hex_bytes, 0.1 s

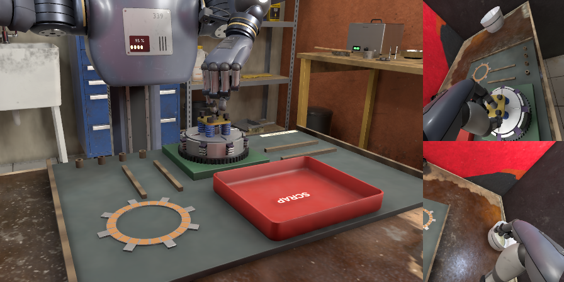R -342 -29 506, 0 100 0, 1 0 -100, 96, tips 15 -12 123, 21 106 124, 4 106 125, -13 107 122, -28 104 102. L 15 153 694, 1 100 0, 53 -1 85, 7, tips 15 -31 124, 16 -61 125, 7 -45 71, -10 -40 65, -22 -39 57. Camera 268, 1 31 95, 100 -2 0

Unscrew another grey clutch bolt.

8008008008008008000008008008008008008008008008008008008008008008008057FF8007FB7FE94BEDA8008008008008008008008008008008008007FC803813
